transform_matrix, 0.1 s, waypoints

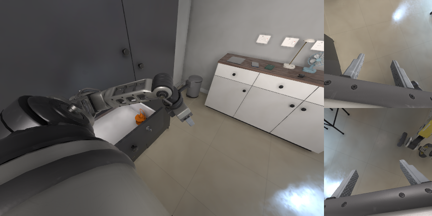R 373 -284 264, -29 -24 -93, -62 78 0, 97. L 414 215 270, 48 -22 -85, -42 -91 0, 62. Base. Head 44 42. Camera 100 59 624, 53 52 -67, 70 -72 0
right matrix: -0.727 -0.623 -0.290 0.373 -0.576 0.782 -0.236 -0.284 0.374 -0.004 -0.927 0.264; gripper: 0.097
left matrix: 0.766 -0.421 0.485 0.414 -0.357 -0.907 -0.225 0.215 0.534 -0.001 -0.845 0.270; gripper: 0.062
base: 0.000 0.000 0.000
head: 0.773 0.733

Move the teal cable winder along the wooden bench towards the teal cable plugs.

right matrix: -0.721 -0.628 -0.291 0.372 -0.582 0.778 -0.236 -0.286 0.375 0.000 -0.927 0.265
left matrix: 0.769 -0.417 0.484 0.413 -0.353 -0.909 -0.221 0.216 0.532 -0.001 -0.846 0.270
base: -0.011 0.001 -0.136
head: 0.770 0.733
